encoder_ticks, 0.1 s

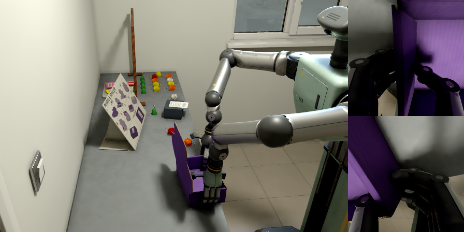R joints 85 46 -113 110 -49 -14 -104, 495 -162 28, 16 23 -96, -28 -92 -27, 6, tips 0 -24 149, 23 -10 129, 0 0 139, -23 -6 136. L joints 95 17 -123 94 -57 -5 -102, 538 85 38, 13 1 -99, 2 -100 0, 18, tips 0 18 143, 23 -19 146, 0 -17 145, -23 -15 146. Torso joints 766. Base. Camera 804 1052 981, -11 -86 -49, -99 12 1
3014,2571,762,3295,1493,1892,860,6,0,-24,149,23,-10,129,0,0,139,-23,-6,136,3131,2236,648,3122,1402,1995,892,18,0,18,143,23,-19,146,0,-17,145,-23,-15,146,766,0,0,2048

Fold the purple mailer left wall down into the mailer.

3010,2570,760,3290,1494,1891,861,0,0,-9,145,23,-10,130,0,-8,135,-23,-6,136,3135,2241,645,3125,1395,1995,891,3,0,-2,134,23,-7,141,0,-6,141,-23,-6,142,766,0,0,2048
